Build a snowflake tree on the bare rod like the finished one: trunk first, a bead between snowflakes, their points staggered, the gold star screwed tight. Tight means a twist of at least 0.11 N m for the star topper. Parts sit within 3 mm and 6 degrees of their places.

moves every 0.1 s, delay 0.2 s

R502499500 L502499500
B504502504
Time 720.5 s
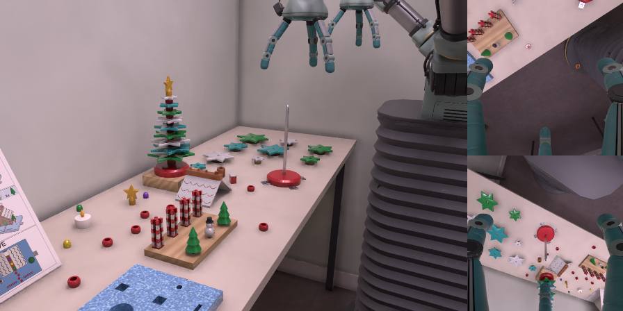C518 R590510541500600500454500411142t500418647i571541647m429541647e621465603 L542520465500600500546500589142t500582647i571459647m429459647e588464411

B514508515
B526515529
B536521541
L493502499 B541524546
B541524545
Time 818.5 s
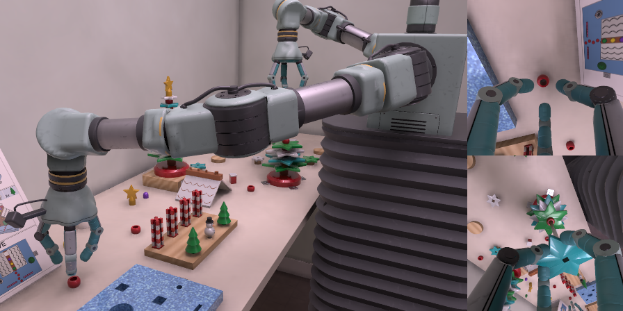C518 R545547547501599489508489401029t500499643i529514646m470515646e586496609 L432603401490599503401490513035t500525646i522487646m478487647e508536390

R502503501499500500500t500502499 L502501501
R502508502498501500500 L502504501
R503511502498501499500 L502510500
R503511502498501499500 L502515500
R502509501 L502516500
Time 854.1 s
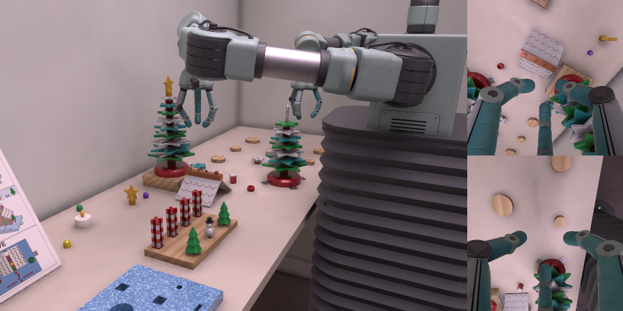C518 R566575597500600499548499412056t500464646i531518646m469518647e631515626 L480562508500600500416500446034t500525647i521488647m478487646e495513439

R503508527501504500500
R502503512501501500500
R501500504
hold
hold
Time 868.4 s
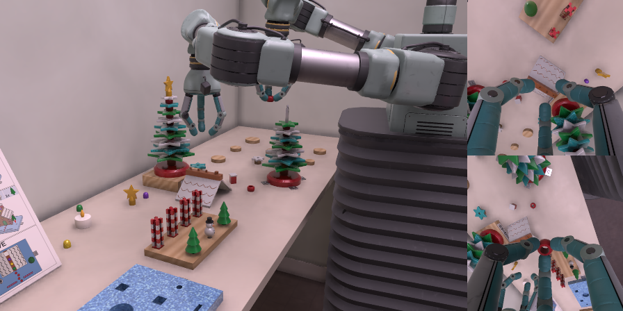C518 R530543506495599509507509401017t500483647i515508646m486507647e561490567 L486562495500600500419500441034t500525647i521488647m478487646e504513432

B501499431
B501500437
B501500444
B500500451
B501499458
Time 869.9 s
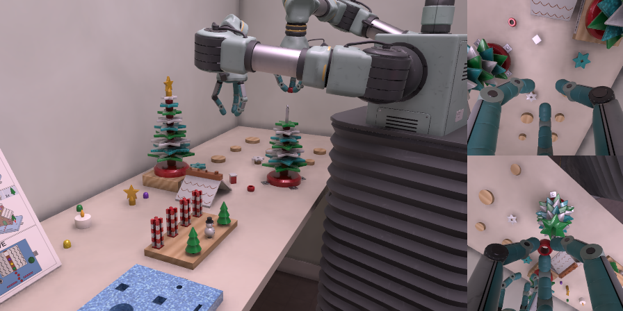C518 R547543541499599510468509406017t500483647i514508646m486507647e597490585 L503562548500600500403500476034t500525647i521488647m478487646e495513479

R496515492 L484523513500521500500
R495515492 L478529521500536500500
R497510494500499501500 L477529528500549500500
L478525532500555501500
L480517532501557501500
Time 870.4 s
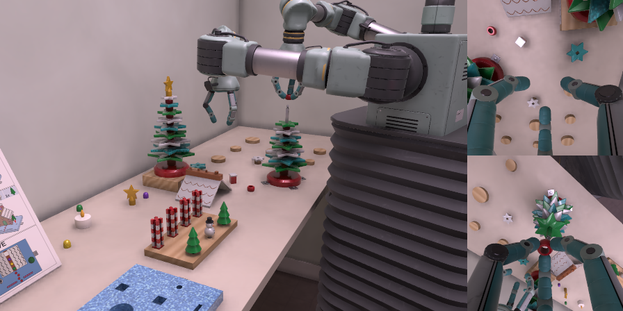C518 R545549538499599511470510405017t500483647i514508646m486507647e593494584 L495573555501600500401501517049t500533647i528484647m472484646e497517485

L481511529501557501500
L477508518501556501500
Rt500510495i493494496m509492495 L474510506500555501500
L473517492500556500500
L477526483500557500500
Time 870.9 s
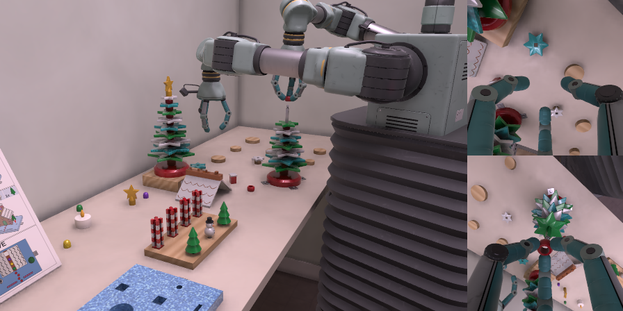C518 R546549538498599510470509405017t500483647i515508646m486507647e593494584 L483580566500600500453500588050t500533647i528484647m471483646e505518499

L483536480501555500500
L489542483501550500500
L495538489500536500500
L499528495500521501500
L501515499
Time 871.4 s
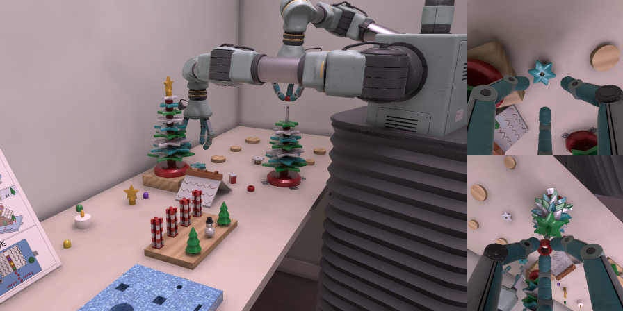C518 R545549538498599510470509405017t500483646i515508646m486507647e593494584 L475597559500600500533500595050t500533647i528484647m471483646e502526495

hold
L502499499500500500500
hold
hold
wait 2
R502499500
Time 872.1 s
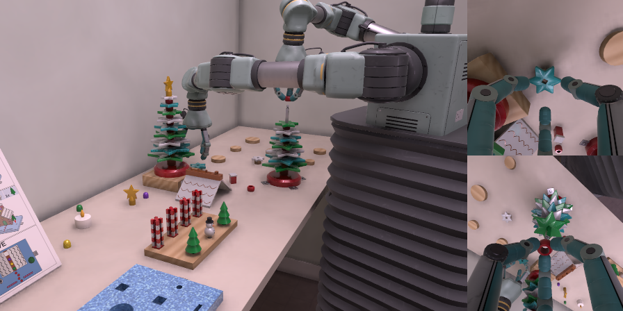C518 R545549538498599510470509405017t500483646i515508646m486507647e593494584 L475601559500600500539500592050t500533647i528484647m471483646e503529495

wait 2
R501502500500500496500 L502501499
R500505499500500493500 L502505499
R500507499500501494500 L502512499501500500500
R500508499 L502516499
R501509500 L502517498
R502509500 L502515499
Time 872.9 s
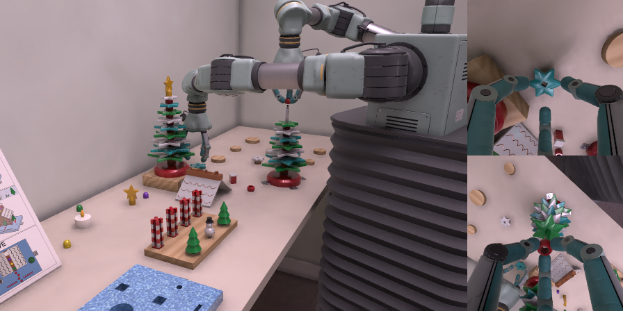C518 R545551538505599510470511405017t500483646i515508646m486507647e591495582 L475605559500600500539500592050t500533647i528484647m471483646e503531495

R502510500 L502511499
R502510500 L503508499
hold
R502503500 L502500499
hold
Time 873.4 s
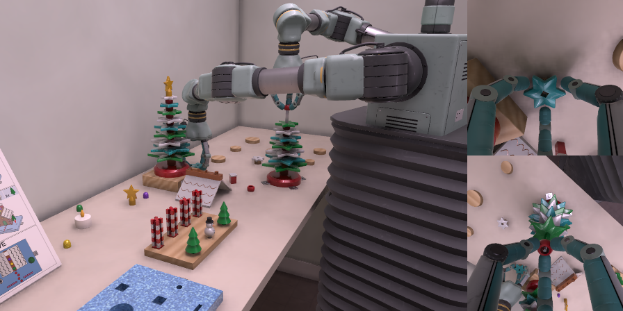C518 R545556538505599510470511405017t500483646i515508646m486508647e590498583 L475611559500600500539500592050t500533647i528484647m471483646e504535496

hold
hold
hold
R502507500 Lt500496500i496502500m503502500
R502515500 Lt500495500i495502500m504502500
R502520500 Lt500495500i495502500m504502500
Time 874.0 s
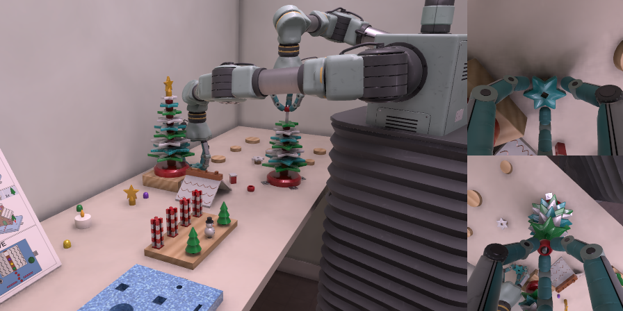C518 R545556538504599510470511405017t500483646i515508646m486508647e590499583 L475611559500600500539500592049t500533647i528484647m471483646e504535496

R502518500 Lt500495500i495503500m504502500
R502512500 Lt500495500i495503500m504502500
Lt500495500i495503500m504502500
Lt500499500i499501500m500501500
Lt500496498i494504497m504503498
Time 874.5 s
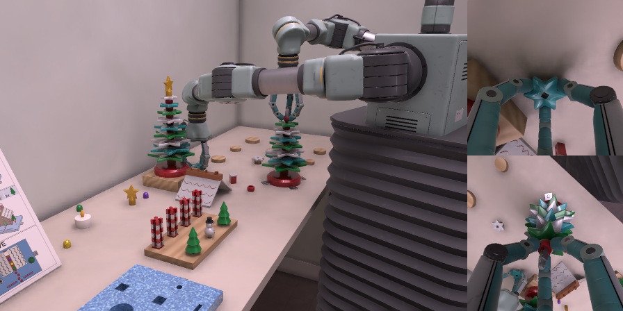C518 R545564538505599510470511405017t500483646i515508646m486508647e589504584 L475611559500600500539500592036t500525647i522487647m477486647e504535496

Lt500493497i490506495m509505496
Lt500490496i488508494m512506495
Li489507495
Lm510505496
hold
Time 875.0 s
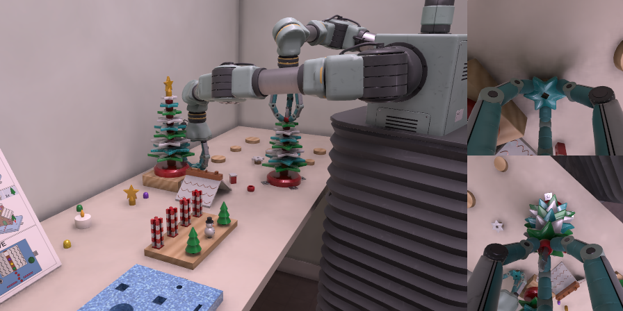C518 R545564538504599510470511405017t500483646i515508646m486508647e589504584 L475611559500600500539500592034t500524647i521487647m478487646e504535496

Rt500507497i495496498m507493496
R502498500t500502499i498499499m502498499
R502496500t500499500i501500500m499500500
R502493500t500498500i502501500m498501500
R502488500t500497500i503501500m498501500 L502496499
R501480501t500496500i504502500m497502500 L502487499
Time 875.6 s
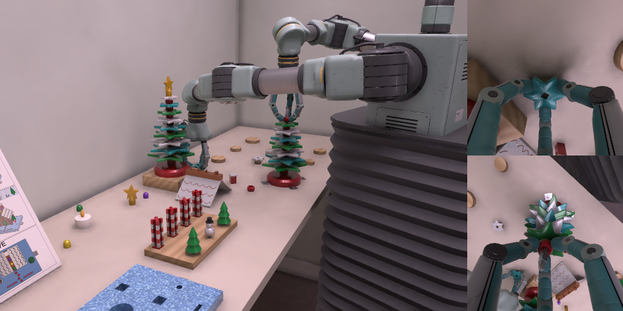C518 R545563538505599511470511405021t500481647i516509646m484509647e589503584 L475611559500600500539500592034t500524646i521487647m478487646e504535496

R501471503t500495500i505503500m494504500 L503474498500502500500
R500466512500503500500t500496500m495503500 L508454497500507500500
R500468523499506501500 L514439495500515500500
R498481540499510502500 L520427494500524500500
R497498555499513502500 L525423492499532500500
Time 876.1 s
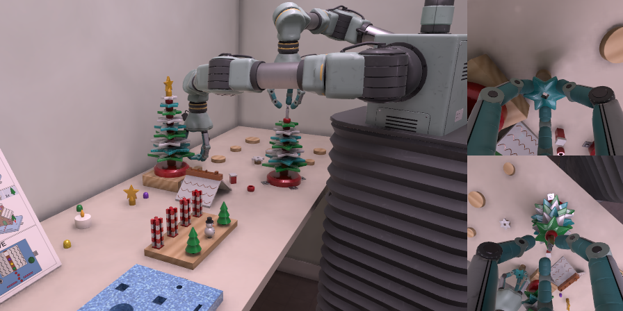C518 R545552542505599510467511406033t500476647i521512646m478512647e593495585 L477597558500600501547499588033t500524646i521487647m478487646e501525492

R496516567498518503500 L529422492499540500500
R496528572497522503500 L532423490499546500500i490508495
R495535574497524504500 L536425489499552500500
R495537572498525503500 L541427487499555500500
R495538572498524503500 L547432485499557500500
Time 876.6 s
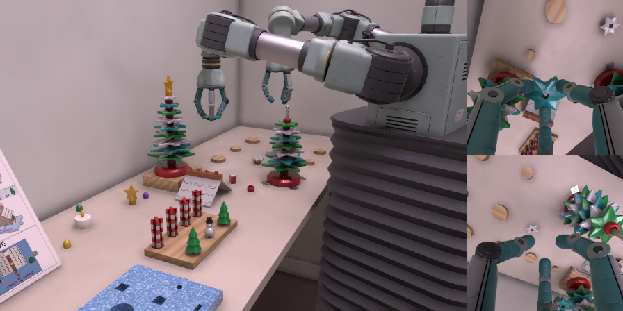C518 R541559572503600504440505420034t500475647i521512647m478512647e605502597 L490561555499600500591500541033t500524647i521488647m478487646e500500484

R496538570498522503500 L553439483499557499500
R496535567498518502500 L560453481499553499500
R496530561499514502500 L565470480499548499500
R496521546500508501500 L568495479499543499500
R497513529 L568515479499539499500
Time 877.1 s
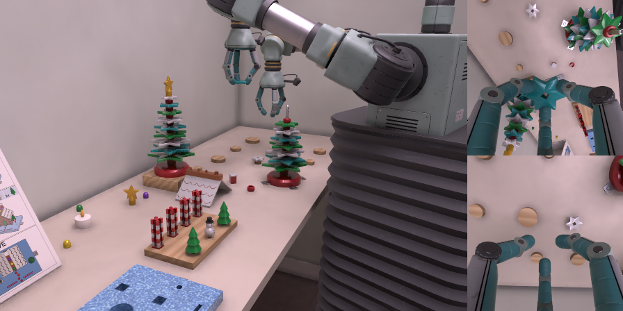C518 R538576605501600500417500444034t500475647i521512647m478512647e609516602 L515536548499600500590501457033t500524647i521488647m478487646e505481477

R498504513 L563530480500533499500
L555535482500527499500
L541529487500517499500
L528519491
L515508495
